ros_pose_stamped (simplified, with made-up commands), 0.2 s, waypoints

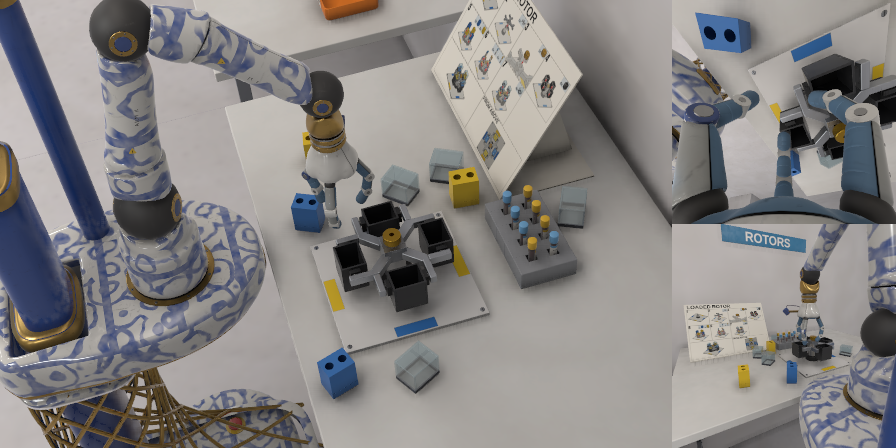R 378 -17 1042, 1 -1 -100, 61 -80 2, 64, tips 0 -40 147, 34 20 147, -34 20 147. Base. Camera 187 -1286 2358, 10 68 -73, 96 -26 -11
pose: {position: {x: 0.3780, y: -0.0171, z: 1.0423}, orientation: {x: 0.948, y: 0.320, z: 0.000, w: 0.008}}
gripper: {position: 0.0636}
thumb: {thumb_x: 0.0000, thumb_y: -0.0400, thumb_z: 0.1469}
index: {index_x: 0.0345, index_y: 0.0198, index_z: 0.1469}
middle: {middle_x: -0.0343, middle_y: 0.0197, middle_z: 0.1468}
base: {forward: 0.0000, left: 0.0000, turn_left: 0.000}

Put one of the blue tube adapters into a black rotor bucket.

pose: {position: {x: 0.3540, y: 0.0389, z: 1.0292}, orientation: {x: 0.905, y: 0.425, z: -0.001, w: -0.001}}
gripper: {position: 0.0640}
thumb: {thumb_x: 0.0000, thumb_y: -0.0403, thumb_z: 0.1470}
index: {index_x: 0.0348, index_y: 0.0200, index_z: 0.1469}
middle: {middle_x: -0.0342, middle_y: 0.0200, middle_z: 0.1469}
